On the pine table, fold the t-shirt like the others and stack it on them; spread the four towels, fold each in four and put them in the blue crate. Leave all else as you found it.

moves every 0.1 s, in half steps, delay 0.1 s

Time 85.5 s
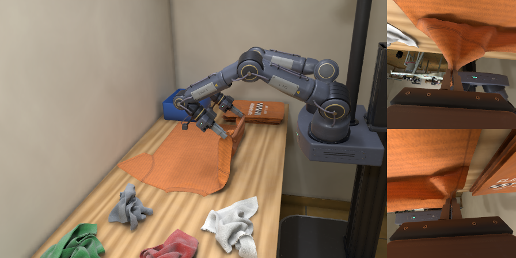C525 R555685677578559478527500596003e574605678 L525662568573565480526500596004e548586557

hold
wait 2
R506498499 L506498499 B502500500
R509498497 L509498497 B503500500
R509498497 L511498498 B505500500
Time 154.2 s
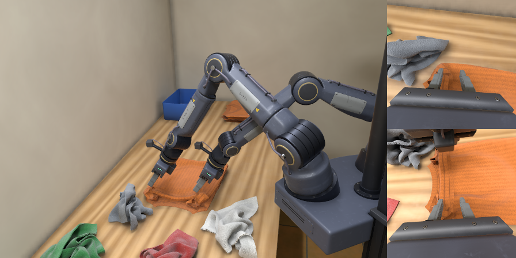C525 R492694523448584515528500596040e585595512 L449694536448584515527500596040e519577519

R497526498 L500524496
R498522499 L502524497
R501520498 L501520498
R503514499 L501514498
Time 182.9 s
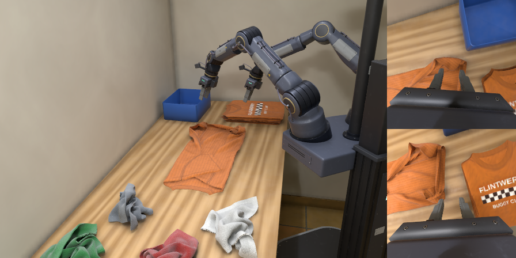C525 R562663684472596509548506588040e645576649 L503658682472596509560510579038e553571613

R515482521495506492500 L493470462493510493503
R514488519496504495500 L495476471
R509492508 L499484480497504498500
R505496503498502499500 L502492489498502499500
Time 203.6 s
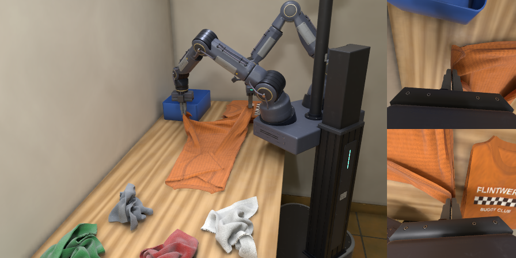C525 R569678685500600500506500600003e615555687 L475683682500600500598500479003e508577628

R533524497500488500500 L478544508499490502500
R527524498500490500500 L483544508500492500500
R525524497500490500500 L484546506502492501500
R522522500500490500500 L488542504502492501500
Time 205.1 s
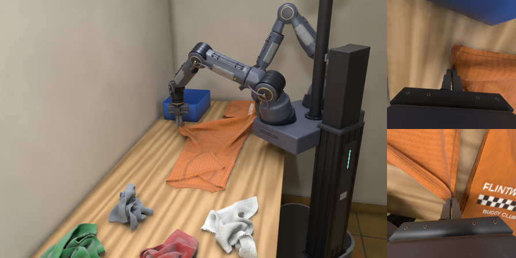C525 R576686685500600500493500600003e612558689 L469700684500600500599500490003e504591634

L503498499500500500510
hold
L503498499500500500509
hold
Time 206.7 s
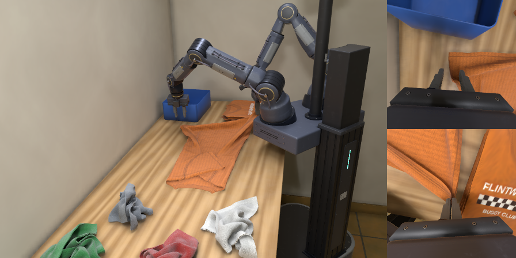C525 R576686685500600500493500600003e612558689 L472686691506597521597500475038e503584623

L511490516508506498503
hold
hold
hold
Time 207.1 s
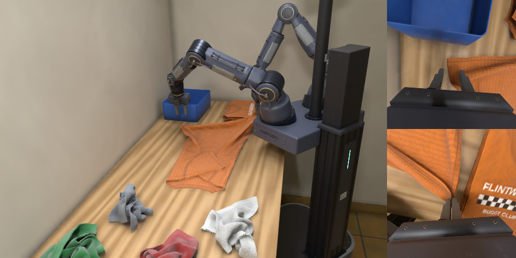C525 R576686685500600500493500600003e613558689 L473685693507597525596500472038e502585622

hold
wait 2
L504504500
L505508503503500499500
L505514503504500500497
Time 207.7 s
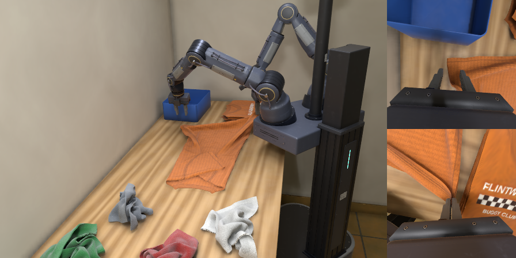C525 R576686685500600500493500600003e613558689 L474686694507597525596500473041e501586622

L505518503506500499500
L506522506506500499500
L505524508506500499500
L505524508506500499500
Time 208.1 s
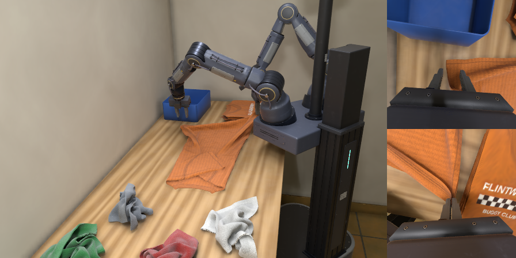C525 R576686685500600500493500600003e613558689 L474690695508596528596500473038e500589622

L506524506506500499500
L506522506507500500500
L507524504508500498497
L505526503507500497500
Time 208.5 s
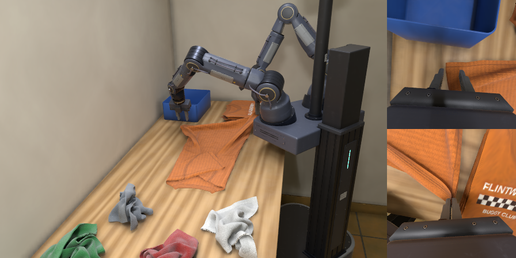C525 R576686685500600500493500600003e613558689 L475695696509594533596500472035e498593621

L505526503506500499500
L505526503
L505524503
L503522502
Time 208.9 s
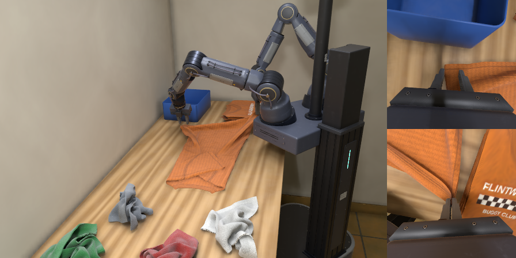C525 R576686685500600500493500600003e613558689 L475701697510593536596500472035e497598621

L503518502
L503512499
L503508499
L503504499
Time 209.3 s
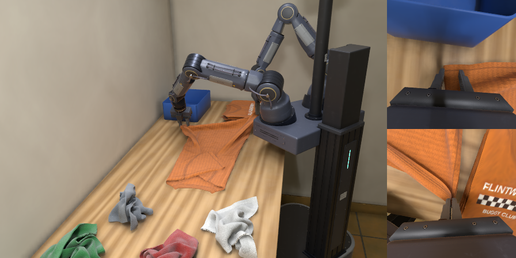C525 R577686685500600500493500600003e613558689 L475705697510593536596500472035e496600622

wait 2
L503504499500500500495
hold
L503504499500500500494
hold
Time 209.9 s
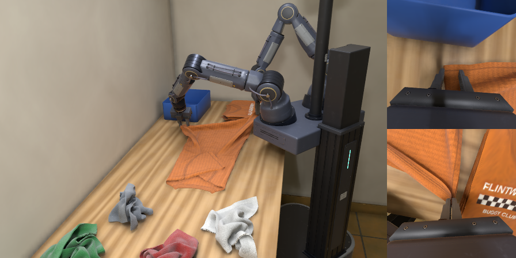C525 R577686685500600500493500600003e612558689 L476705697511593536596500472030e496600622

hold
hold
L503504499502500501496
L504504498
L507504497499500502496
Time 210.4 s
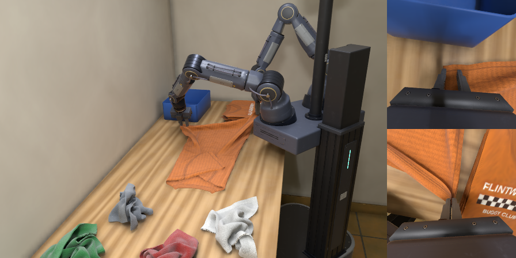C525 R577686685500600500493500600003e612558689 L476705697511592537596500473026e496601621

L507504497
L507504497499500502496
L509504497500500500500
L508504498500500500495
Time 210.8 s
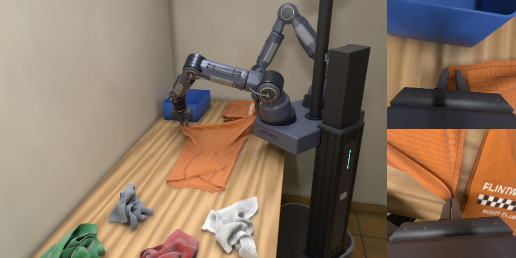C525 R576686685500600500493500600003e612558689 L476705697510593536596500473018e496600622

L509504497
L508504498500500500497
L509504497
L509504497500500500495
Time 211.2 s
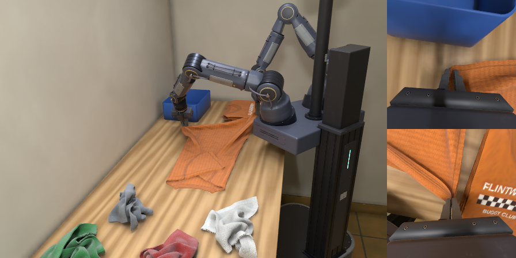C525 R576686685500600500493500600003e612558689 L477705697510593537596500473011e496599621

L509504497498500499495
L509504497
L509504497
L509504497
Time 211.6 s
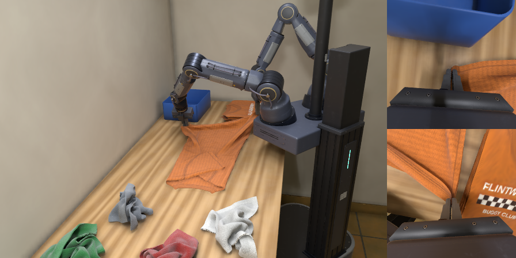C525 R576686685500600500493500600003e612558689 L478705697510593536596500473004e496599621

hold
hold
L507504497
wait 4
L507498497
R504498500 L506490499
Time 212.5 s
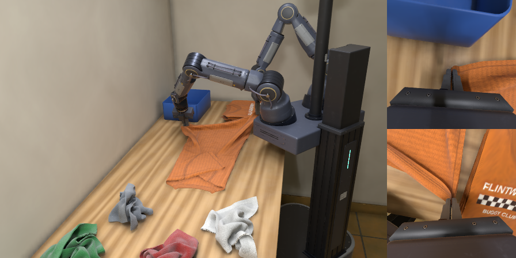C525 R576686685500600500493500600003e613558689 L478705697510593536596500473004e496598621

R506496502 L506478502
R509494501 L505468503
R512494500 L504462505
R513494499 L503462507
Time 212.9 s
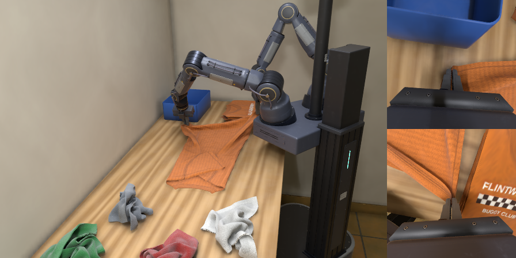C525 R578686685500600500493500600003e614557689 L479700697511593536596500473003e498595621

R513494499 L503460509
R514494497 L505462510
R517494496 L504462512
R518492495 L505462515
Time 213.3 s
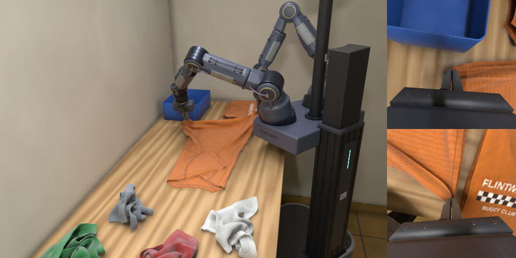C525 R580685685500600500493500600003e615556689 L479693699511593536596500473003e499590621

R520492494 L504462517
R522494495 L504466517
R520494494 L504470517
R519494496 L502474516
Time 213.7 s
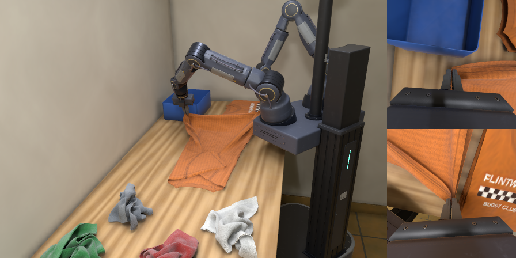C525 R583683684500600500493500600003e618554688 L480686702511593536596499473004e501587622

R515494495 L501480513
R514496497 L502484511
hold
hold
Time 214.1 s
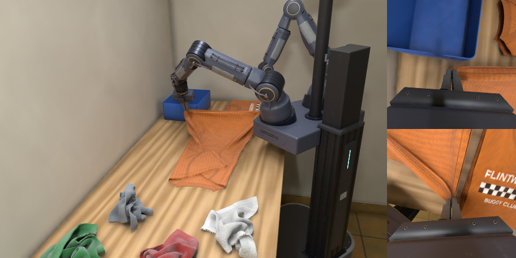C525 R586683683500600500493500600003e619553687 L480683705511593536596499473004e502586624

hold
hold
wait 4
R497502505 L510502499
R489506510 L519506496
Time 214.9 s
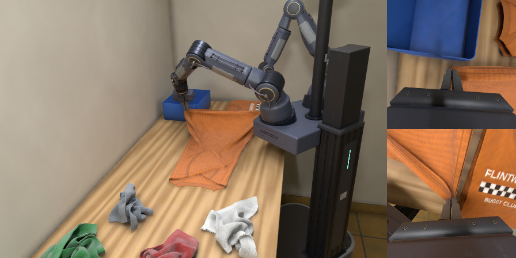C525 R586683683500600500493500600003e619553687 L480683705511593536596499473004e502586624

R480508516 L529508495
R475506517500498500500 L536510492
R472500518 L544508490
R470496517502496501500 L550506489
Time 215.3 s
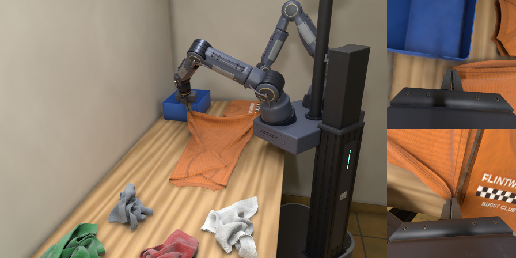C525 R581684686500600500493500600003e617556690 L486685704511593536596500473003e503584623

R471492515502496501500 L551502490
R474490514500496500500 L554504490
R478490512500496500500 L551504490501500506500
R482492510500494500500 L550506492503502509500
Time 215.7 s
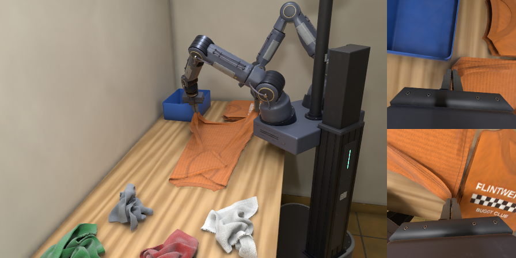C525 R575683690500600500490500600003e616557692 L496686702510593536596500473003e506579624

R486494507499492502500 L550510496503502514500
R488496507499494502500 L549514498504500517500
R488498507502494501500 L547516501504500517500
R490498505502492501500 L544516502505500515500
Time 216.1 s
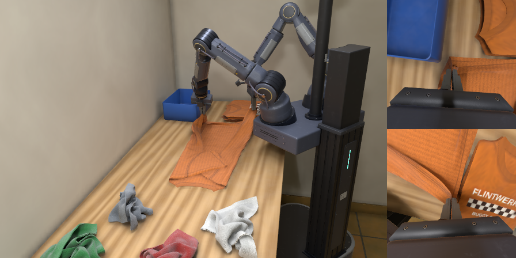C525 R572682691500600500486500599003e616558694 L505689701501592539596510473003e513572632

R492498505500492500500 L543518504505500515500
R494500506500494500500 L543522506505500515500
R495500504500494500500 L541526510503500514500
R495500504500492500500 L535528513503500514500
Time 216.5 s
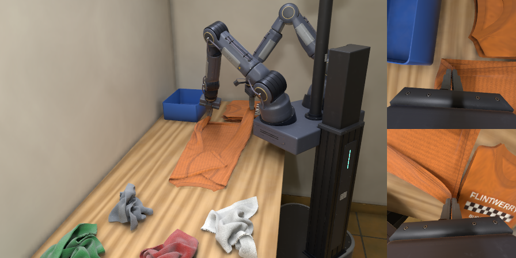C525 R569682692500600500481500598003e615559695 L514693702492591542594521473003e528569648

R496498502500494500500 L526526515
R496498502500494500500 L520526513
L512522510
L509516508
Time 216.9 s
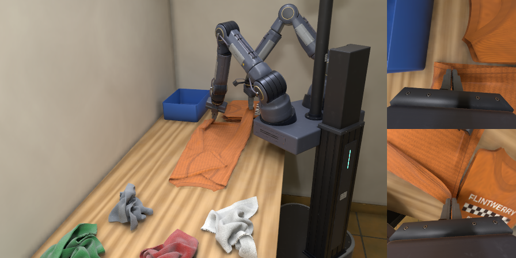C525 R568682693500600500477500597003e615560696 L519699705487590543593526473003e536572658

R501498498502498501500 L506506506
hold
L503498499
hold
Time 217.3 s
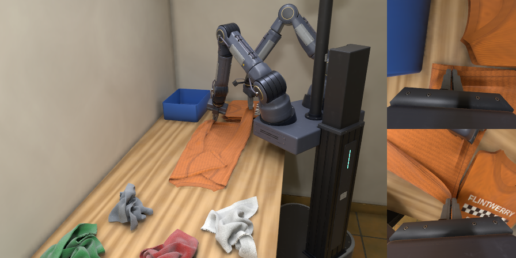C525 R568682693500600500476500597003e615560695 L520701706487590542593526473003e537573660

hold
hold
R500500500
L500500500
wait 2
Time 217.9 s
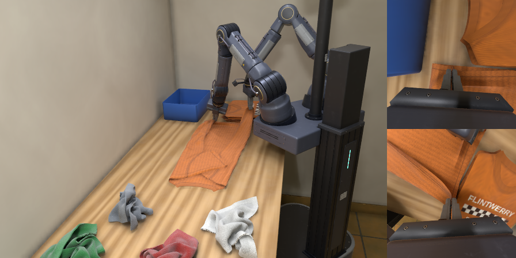C525 R568682693500600500476500597003e615560695 L519701706487590542593526473003e536573660

hold
L502498497500500500504
L502498497499500497510
L502498497499500494500
L499500497499500494520
L501500498498500492500
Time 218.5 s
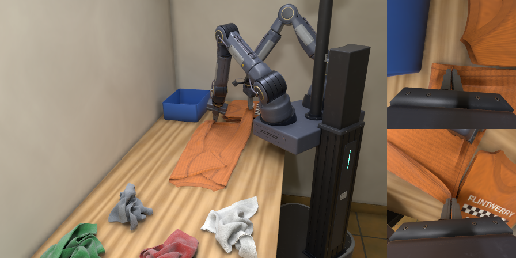C525 R568682693500600500476500597003e615560695 L519701706490590542594523473014e533574657

L502502497497500491516
L501504498497500486500
L501506498495500482504
L501508498494500477500
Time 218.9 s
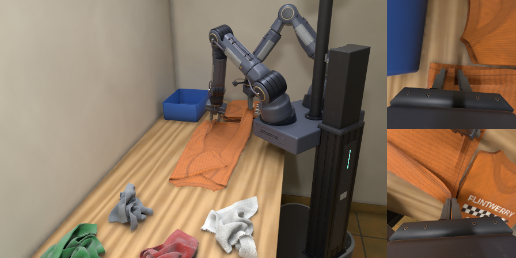C525 R568682693500600500476500597003e615560695 L519702705499592539595513473034e522577650

L506508499493500474500
L522504492496500481500
L541500488
L556498486
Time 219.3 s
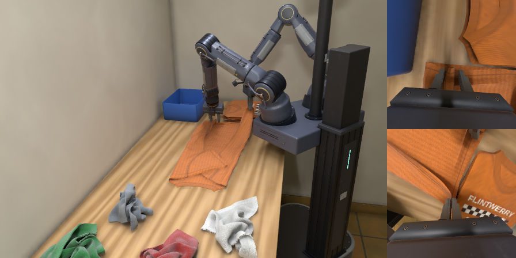C525 R568682693500600500476500597003e615560695 L522703704511593536596500473034e512582642

L555496485
L540488485
L524476485
L505462484
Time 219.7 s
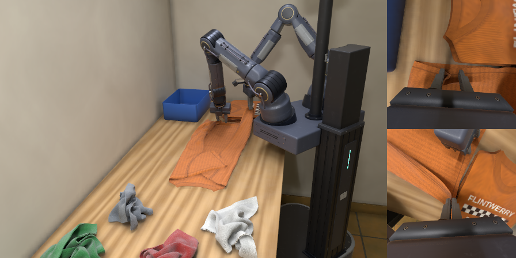C525 R568682693500600500476500597003e615560695 L531701701510593536596500472034e519577646

L494452484
L487448482
L485450483
L481454481498494499500
